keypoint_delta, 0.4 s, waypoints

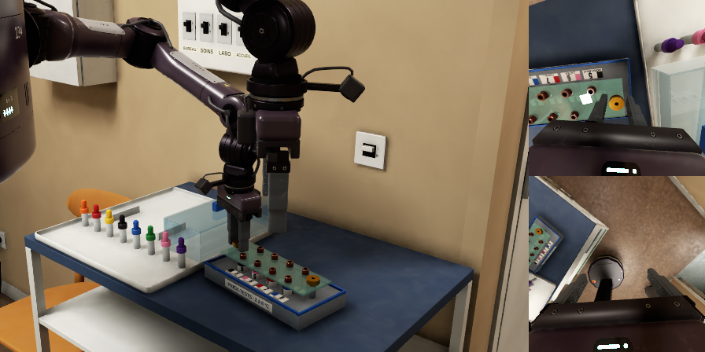R 16 265 699, 0 100 0, 5 0 -100, 110. L -45 546 1199, 0 100 1, -52 -1 85, 34. Base. Camera 620, 1 31 95, 100 -2 0

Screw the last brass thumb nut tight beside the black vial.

R500500500500499500500500500 L501500500475500462525499535 B500500500
